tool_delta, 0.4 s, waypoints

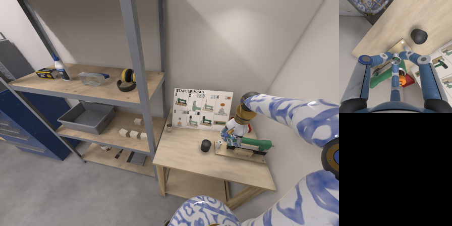R 311 524 370, 1 100 1, -11 -1 99, 21, tips 0 -18 146, 16 9 145, -16 9 145. Head 18 42. Camera 732, 0 67 74, 100 0 0

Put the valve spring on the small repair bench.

R521485640501501522485t500507497i490495495m510495495
